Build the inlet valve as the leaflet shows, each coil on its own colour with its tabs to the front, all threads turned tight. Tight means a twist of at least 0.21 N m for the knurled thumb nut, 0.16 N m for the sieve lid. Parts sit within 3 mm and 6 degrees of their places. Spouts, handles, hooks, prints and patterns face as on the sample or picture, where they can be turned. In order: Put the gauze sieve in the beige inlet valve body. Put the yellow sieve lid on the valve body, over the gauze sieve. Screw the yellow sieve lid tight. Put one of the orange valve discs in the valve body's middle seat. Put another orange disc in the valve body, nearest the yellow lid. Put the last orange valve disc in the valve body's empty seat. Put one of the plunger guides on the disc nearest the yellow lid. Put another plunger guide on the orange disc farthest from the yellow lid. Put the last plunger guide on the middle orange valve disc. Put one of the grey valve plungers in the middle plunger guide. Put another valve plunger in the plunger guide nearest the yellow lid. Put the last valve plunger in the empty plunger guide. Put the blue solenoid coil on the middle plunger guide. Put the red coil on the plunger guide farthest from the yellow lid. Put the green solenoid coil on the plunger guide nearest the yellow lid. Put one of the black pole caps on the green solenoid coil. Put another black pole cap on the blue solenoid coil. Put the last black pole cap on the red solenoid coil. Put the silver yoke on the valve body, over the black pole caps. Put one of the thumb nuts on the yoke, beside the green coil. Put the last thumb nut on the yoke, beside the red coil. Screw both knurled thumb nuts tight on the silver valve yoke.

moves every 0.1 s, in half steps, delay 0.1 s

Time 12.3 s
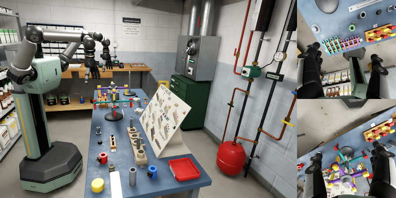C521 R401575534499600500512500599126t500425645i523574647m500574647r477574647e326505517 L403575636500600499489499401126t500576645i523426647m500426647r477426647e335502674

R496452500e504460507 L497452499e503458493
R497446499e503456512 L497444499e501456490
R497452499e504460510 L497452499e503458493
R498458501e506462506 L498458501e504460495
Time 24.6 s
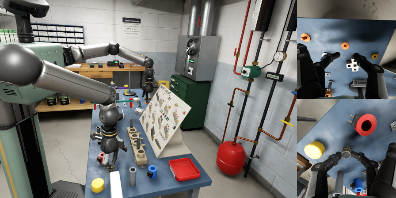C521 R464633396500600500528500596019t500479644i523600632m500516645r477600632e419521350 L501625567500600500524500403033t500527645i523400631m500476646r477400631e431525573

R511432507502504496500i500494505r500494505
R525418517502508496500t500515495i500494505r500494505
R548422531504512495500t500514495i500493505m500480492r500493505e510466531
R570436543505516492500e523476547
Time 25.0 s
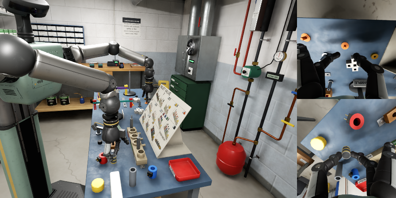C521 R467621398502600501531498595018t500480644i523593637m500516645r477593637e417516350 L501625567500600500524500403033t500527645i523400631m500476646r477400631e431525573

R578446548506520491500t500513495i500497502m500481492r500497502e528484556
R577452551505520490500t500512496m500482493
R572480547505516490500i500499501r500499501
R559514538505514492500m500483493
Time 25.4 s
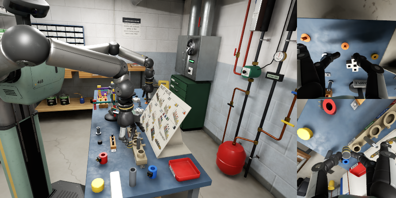C521 R486608410510599504544492589019t500480644i523589640m500517646r477589640e424512364 L501625567500600500524500403033t500527645i523400631m500476646r477400631e431525573

R537542522503510493500t500511496
R514552508501506494500i500500499r500500499
R501536497
R496510498
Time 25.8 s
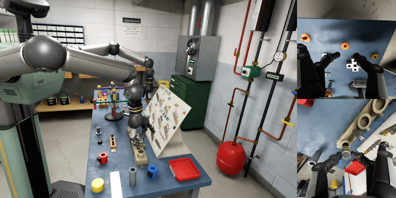C521 R493616415513599505550489586019t500480644i523587641m500517646r477587641e427518368 L501625567500600500524500403033t500527645i523400631m500476646r477400631e431525573

hold
hold
hold
hold
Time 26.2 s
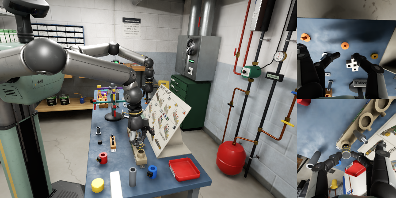C521 R493617415514599505550488586019t500480644i523584643m500517646r477584643e428519367 L501625567500600500524500403033t500527645i523400631m500476646r477400631e431525573

R501510497
R502520499
R500518500500498500500
R497510499
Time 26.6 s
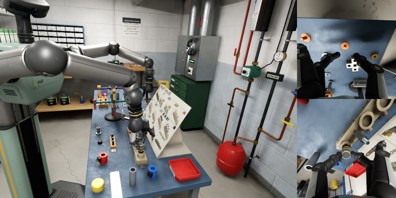C521 R494620415513599505550489586019t500480644i523584643m500517646r477584643e428521368 L501625567500600500524500403033t500527645i523400631m500476646r477400631e431525573

R494506499
R493504497499500503500
R502502499495500515500
R510504501493500526500
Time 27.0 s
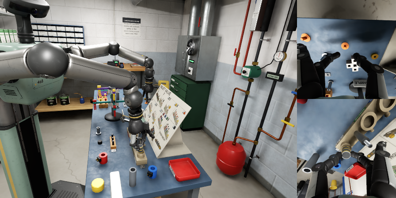C521 R493621415513599505549489586019t500480644i523584643m500517646r477584643e429521368 L501625567500600500524500403033t500527645i523400631m500476646r477400631e431525573

R508502505494500520500
hold
hold
hold
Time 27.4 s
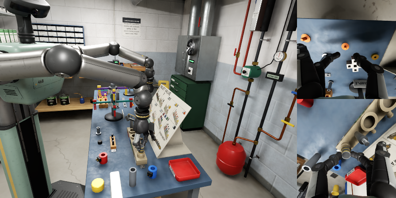C521 R495622415499600501550499587019t500480644i523584643m500517646r477584643e433523380 L501625567500600500524500403033t500527645i523400631m500476646r477400631e431525573

hold
hold
R497504499
R497510499
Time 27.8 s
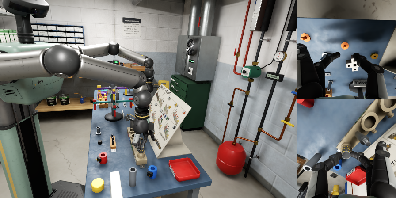C521 R495622415500600501550499587019t500480644i523584643m500517646r477584643e433523380 L501625567500600500524500403033t500527645i523400631m500476646r477400631e431525573

R498512497
R498512497
R496510498
R497506499
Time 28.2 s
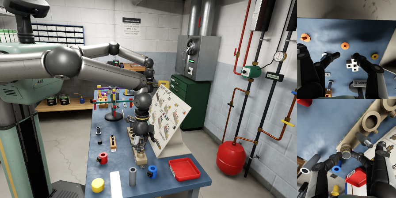C521 R495625415500600501550499587019t500480644i523584643m500517646r477584643e433525380 L501625567500600500524500403033t500527645i523400631m500476646r477400631e431525573

R497502499
hold
hold
hold
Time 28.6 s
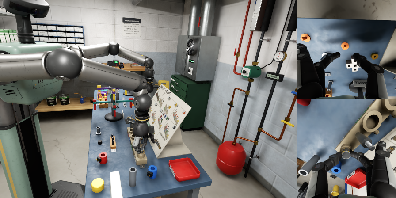C521 R495626415500600501550499587019t500480644i523584643m500517646r477584643e433525380 L501625567500600500524500403033t500527645i523400631m500476646r477400631e431525573

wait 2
R496498498
hold
R496496498
hold
R496498498
Rt500508497i500504498m500487495r500504498
R497500499t500503499i500501499m500496498r500501499
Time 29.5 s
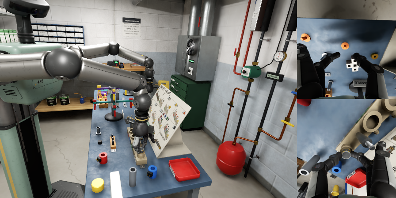C521 R494626415500600501550499587019t500480644i523584643m500517646r477584643e433525380 L501625567500600500524500403033t500527645i523400631m500476646r477400631e431525573

Rt500499500i500499500m500501500r500499500e502498511
R496500498i500499501r500499501
Rt500499500i500497502r500497502
R496494498t500499500m500501500
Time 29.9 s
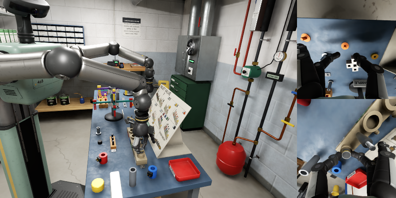C521 R494626415500600501550499587022t500479644i523584643m500519646r477584643e433524380 L501625567500600500524500403033t500527645i523400631m500476646r477400631e431525573

R496488498t500496500i500503498m500504500r500503498
R496470498500492500500t500492500i500510494m500509500r500510494
R492452495500480500500t500489500m500511500
R478442481500458500500t500488500i500510493m500512500r500510493
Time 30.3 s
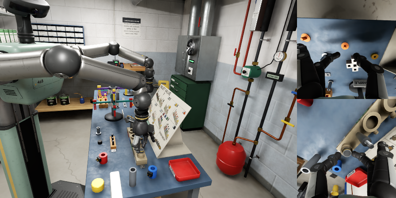C521 R494622415500600501546499589032t500474645i523588641m500524646r477588641e432520379 L501625567500600500524500403033t500527645i523400631m500476646r477400631e431525573

R463446464500436500500t500488500i500508494m500512500r500508494
R457468454500426500500t500487500i500508494m500512500r500508494
R457490454498424501500t500489500i500508494m500510500r500508494
R460502459498422501500t500493500e482488464
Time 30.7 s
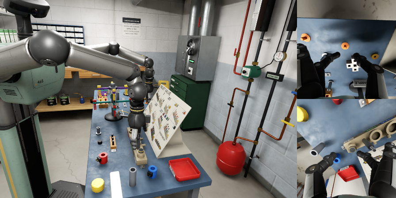C521 R488613409500600501507499600056t500463645i523597634m500536646r477597634e427512372 L501625567500600500524500403033t500527645i523400631m500476646r477400631e431525573

R464506466500422500500i500504497r500504497e484498463
R467506466500422500500e486502466
R468504468498422501500e486498474
R469504470498422501500e487504472
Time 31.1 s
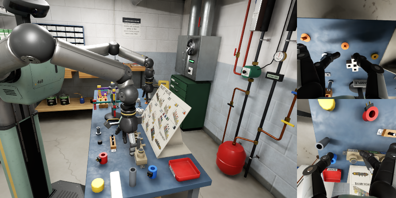C521 R480614400499600501443499582068t500456645i523602630m500542646r477602630e422510361 L501625567500600500524500403033t500527645i523400631m500476646r477400631e431525573

R470504471500422500500e486506471
R470504471500422500500i500502498r500502498e485508469
R470504471500424500500e485508472
R470504471500422500500e484512470
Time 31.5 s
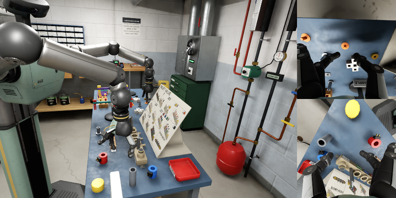C521 R474615394499600500407499537069t500456645i523601631m500542646r477601631e418511353 L501625567500600500524500403033t500527645i523400631m500476646r477400631e431525573

R472504470500422500500e483504473
R468504468500422500500e481508470
R468504468500422500500e480512468
R464506466500422500500
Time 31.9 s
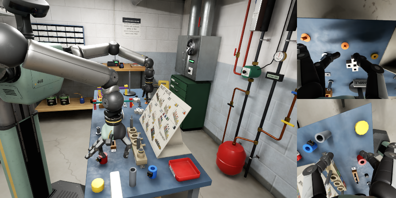C521 R467616387500600500402500479069t500456645i523601631m500542646r477601631e412512346 L501625567500600500524500403033t500527645i523400631m500476646r477400631e431525573

R461508461499422498500e470508464
R455516455500422500500e468516461
R455528455498424501500e470528460
R464544466500434500500e481536470
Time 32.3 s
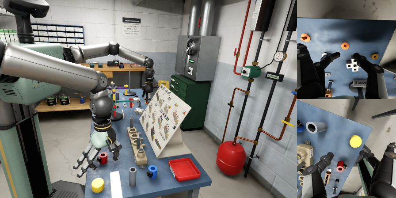C521 R459619379500600500431500428069t500456645i523601631m500542646r477601631e405515336 L501625567500600500524500403033t500527645i523400631m500476646r477400631e431525573

R476552477500448500500e496536486
R488534489500472500500e503518498
R496508498500492500500e504504502
hold
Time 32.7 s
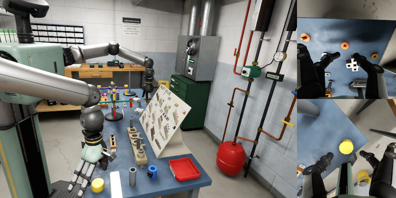C521 R455628374500600500457500410069t500456645i523601631m500542646r477601631e403519334 L501625567500600500524500403033t500527645i523400631m500476646r477400631e431525573

R498498501
R500500500t500502500i500502498m500498500r500502498
R499512498t500504500i500501499m500494500r500501499e508522502
R499526498t500502500i500502498m500498500r500502498e508536497
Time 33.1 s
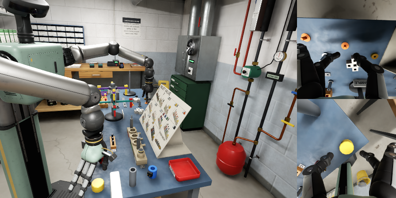C521 R455628375500600500457500410068t500456645i523601631m500542646r477601631e404519334 L501625567500600500524500403033t500527645i523400631m500476646r477400631e431525573

R497534499499500498500i500503497r500503497
R497532499
R497524499 L497498499
R497514499
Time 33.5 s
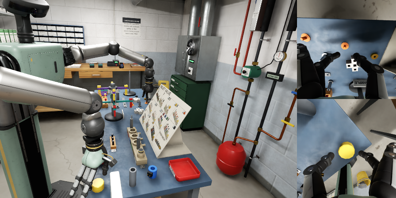C521 R455635375500600500457500410064t500458645i523600631m500540646r477600631e405526334 L501625567500600500524500403033t500527645i523400631m500476646r477400631e431525573

R497506499
hold
hold
R499498498
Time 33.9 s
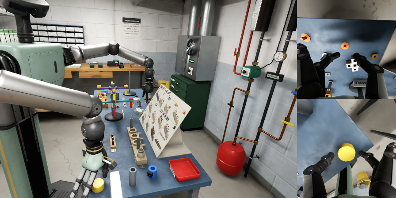C521 R455636374500600500457500410064t500458645i523600631m500540646r477600631e405527334 L501625567500600500524500403033t500527645i523400631m500476646r477400631e431525573

Rt500502500i500502498m500498500r500502498
R499504498t500505500m500495500
R497508499t500509500m500491500
R497508499t500511500i500503497m500489500r500503497
R497506499t500504500i500503497m500494500r500503497
Rt500515497i500501499m500478494r500501499
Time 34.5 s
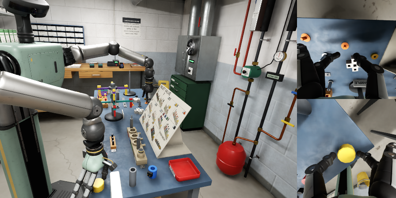C521 R455638374500600500457500410047t500466645i523599632m500531646r477599632e406528334 L501625567500600500524500403033t500527645i523400631m500476646r477400631e431525573

Rt500501500i500503497m500499500r500503497
Rt500505499m500494499
Rt500515496i500501499m500479494r500501499
Rt500525492i500498502m500465486r500498502
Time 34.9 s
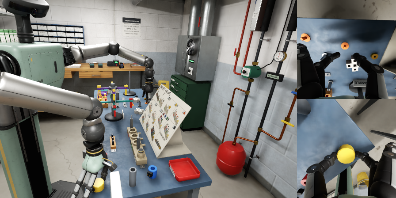C521 R455638374500600500457500410043t500468645i523598633m500528646r477598633e406528334 L501625567500600500524500403033t500527645i523400631m500476646r477400631e431525573

R500496500t500523493i500495504m500467487r500495504
R502480503t500521494i500494504m500470489r500494504
R508464509500498500500t500518495i500494504m500474491r500494504
R528458530500496500500t500516496i500495503m500477493r500495503
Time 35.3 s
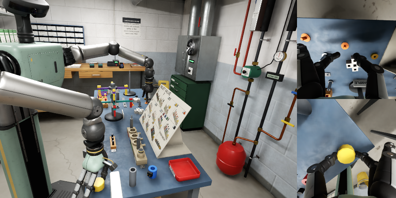C521 R456636375500600500457500410040t500469644i523592638m500527646r477592638e406526334 L501625567500600500524500403033t500527645i523400631m500476646r477400631e431525573

R546458551500492500500t500515497i500493504m500479494r500493504
R562458565500488500500t500514497i500493504m500480494r500493504
R564462568498486501500t500513497i500493504m500481494r500493504
R566460572500484500500t500512497i500494503m500482495r500494503
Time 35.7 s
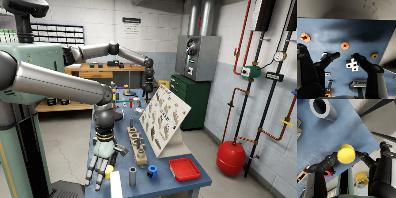C521 R467627386500600500463500407041t500469645i523585642m500528646r477585642e416522347 L501625567500600500524500403033t500527645i523400631m500476646r477400631e431525572

R565460570500482500500
R563462567499482498500t500511497i500497501m500483495r500497501
R564462568499482498500t500511498i500497501r500497501
R566468567500484500500
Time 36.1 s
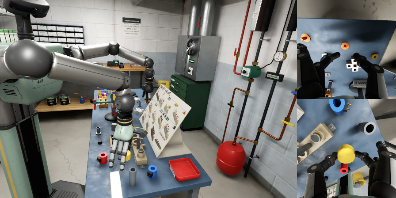C521 R482619402500600499476499403041t500469645i523580644m500528646r477580644e427518365 L501625567500600500524500403033t500527645i523400631m500476646r477400631e431525573

R561484563500488500500
R543512546499492498500m500484496
R523534526499496498500
R507528507
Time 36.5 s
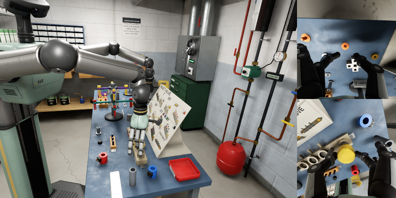C521 R494618415500600498484498401041t500469645i523578645m500528646r477578645e433522381 L501625567500600500524500403033t500527645i523400631m500476646r477400631e431525573

R499508498
Rt500510498m500485496
Rt500509498m500486496
hold
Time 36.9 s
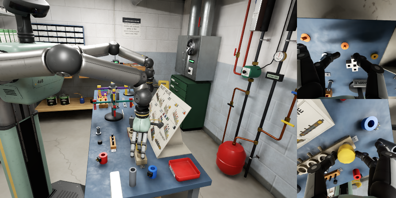C521 R495621415500600499485499401041t500469645i523578645m500528646r477578645e433522382 L501625567500600500524500403033t500527645i523400631m500476646r477400631e431525573

R498506497
R496514493
R496514493
R498510497
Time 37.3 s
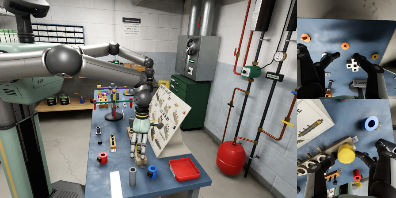C521 R495623415500600498485498401041t500469645i523578645m500528646r477578645e433523381 L501625567500600500524500403033t500527645i523400631m500476646r477400631e431525573

R497508499
R497508499
hold
R496500498
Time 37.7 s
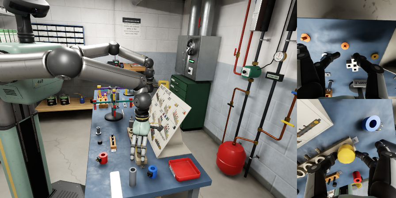C521 R495625415500600499485499401041t500469645i523578645m500528646r477578645e433525381 L501625567500600500524500403033t500527645i523400631m500476646r477400631e431525573

hold
hold
R496498498502538499500
R496498498502578499500
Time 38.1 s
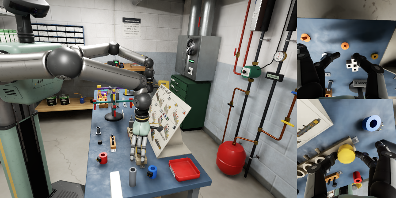C521 R495625415500600499473499404041t500469645i523578645m500528646r477578645e433526381 L501625567500600500524500403033t500527645i523400631m500476646r477400631e431525573

R496498498500592500500
R496498498500594500500e504514510
R496498498502594499500e503508508
R496498498502592499500e503502512
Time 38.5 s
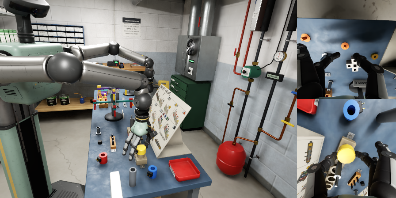C521 R494625415499600499417499444041t500469645i523578645m500528646r477578645e433529380 L501625567500600500524500403033t500527645i523400631m500476646r477400631e431525573

R496498498500592500500
R497498499500594500500e503504512
R498498497502594499500t500510498m500485496
R498498497502586499500e501500506
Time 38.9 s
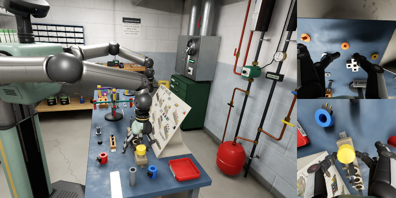C521 R494625415499600500400499502041t500469645i523578645m500528646r477578645e434529380 L501625567500600500524500403033t500527645i523400631m500476646r477400631e431525573

R498498497502554499500
R498498497500518500500
hold
hold
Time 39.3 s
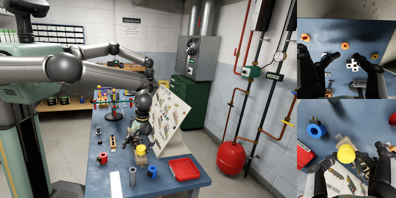C521 R494625415498600501406498535041t500469645i523578645m500528646r477578645e433529380 L501625567500600500524500403033t500527645i523400631m500476646r477400631e431525573

R496498498499498498500t500507498m500489497
R496498498499494498500t500502499m500496499
R498498497499482498500t500499500m500501500
R498498497501468497500
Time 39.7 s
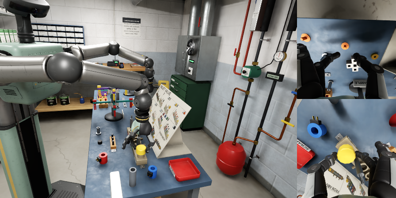C521 R495625415499600500404499529043t500468645i523578645m500529646r477578645e433528380 L501625567500600500524500403033t500527645i523400631m500476646r477400631e431525573

R497498499501436497500t500499500
R497498499500406500500t500499500m500500499
R497498499498394501500t500497500m500502500
R497498499500394500500t500495500m500503500
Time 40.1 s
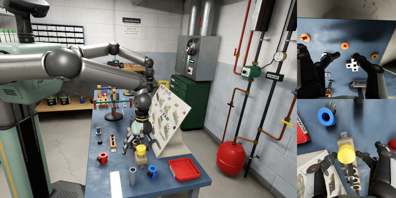C521 R495625414500600500405500468046t500467645i523578645m500531646r477578645e433524381 L501625567500600500524500403033t500527645i523400631m500476646r477400631e431525573

R497498499500392500500t500497500i500503499m500504500r500503499
R496498498500392500500i500504498m500502500r500504498e501496509
R496498498500392500500i500512493r500512493e501502506
R496500498500400500500i500514492r500515491e503504508
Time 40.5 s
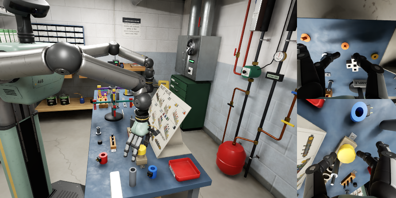C521 R495625415500600500450500414052t500464645i523581644m500534646r477581644e433521382 L501625567500600500524500403033t500527645i523400631m500476646r477400631e431525573

R497498499499436498500i500513492r500516490
Ri500511492r500513491
R496498498500498500500i500509493r500508494
Ri500507494r500505496
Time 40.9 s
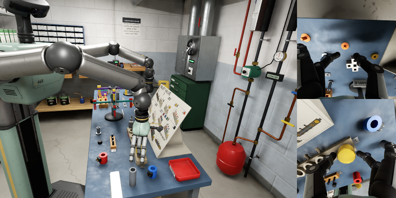C521 R495625415500600500486500401052t500464645i523596634m500534646r477599632e433521382 L501625567500600500524500403033t500527645i523400631m500476646r477400631e431525573

Rt500502500i500505496m500499500
Rt500505500m500495500r500501499
R497500499500502500500
R497500499500506500500t500505500
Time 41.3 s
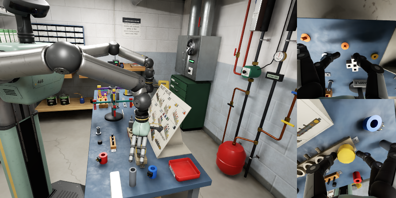C521 R495625415500600500485500401046t500467645i523603629m500531646r477602630e433521382 L501625567500600500524500403033t500527645i523400631m500476646r477400631e431525573

R497498499500516500500i500499501m500495499
R498498497502552499500t500511498i500495504m500483496r500499501
R498498497502590499500t500518495i500494505m500472491r500496503
R496498498500606500500i500494505r500493506
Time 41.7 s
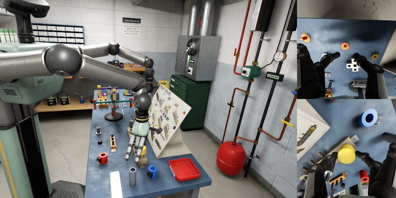C521 R495625415500600500458500409042t500469645i523600631m500528646r477600631e433522382 L501625567500600500524500403033t500527645i523400631m500476646r477400631e431525573

R497498499500610500500i500494505m500476493r500493505
R497498499502610499500t500514497i500494505m500482495r500494505
R496498498502610499500t500511497i500493505m500485496r500493505e502516499
R496498498502610499500t500509498i500493504m500487497r500493504
